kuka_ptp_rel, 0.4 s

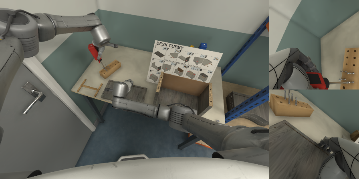R joints 34 6 -64 72 -3 -79 92, 609 18 806, -2 1 -100, 94 -35 -3, 104, tips 6 -37 116, 25 137 117, 6 136 118, -11 136 116. L joints 85 30 -100 53 -119 59 -122, 800 174 1006, -5 33 -94, -99 -11 1, 35, tips 14 -23 134, 25 -74 135, 6 -75 136, -10 -76 131. Torso joints 881. Base. Head -5 56. Camera 128 -5 1568, 55 -5 -83, -9 -100 0

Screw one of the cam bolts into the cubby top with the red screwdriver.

L: PTP_REL {A1 0.65, A2 -3.32, A3 -0.83, A4 -2.83, A5 -0.37, A6 2.57, A7 -0.88}
L: GRIP(20.4)
